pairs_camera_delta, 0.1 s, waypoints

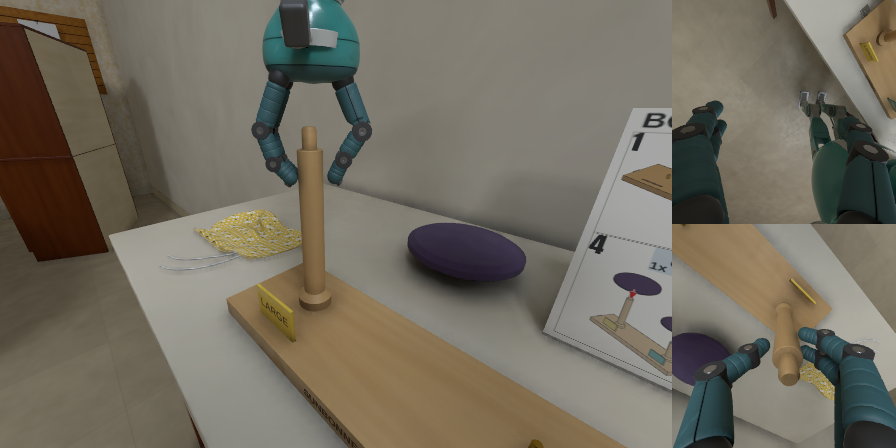R -25 -59 295, -2 92 39, -100 -3 1, 31, tips 0 -24 145, 12 24 146, -12 24 147. L -343 -141 105, 0 92 39, 100 0 0, 126, tips 0 75 145, 12 -74 147, -12 -74 147. Base. Head 0 23. Camera 264, 0 -92 -39

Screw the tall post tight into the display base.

R: position x=+1 y=-1 z=+0 rotation rx=+0.9 ry=-34.2 rz=-14.5 grip=+1 thumb thumb_x=+0 thumb_y=+0 thumb_z=+0 index index_x=+0 index_y=+0 index_z=+0 middle middle_x=+0 middle_y=+0 middle_z=+0 | L: position x=+0 y=+0 z=-1 rotation rx=+0.2 ry=+0.2 rz=+0.2 | base forward=+0 left=+0 turn_left=-0.1 | head pan=+0.7 tilt=-0.2
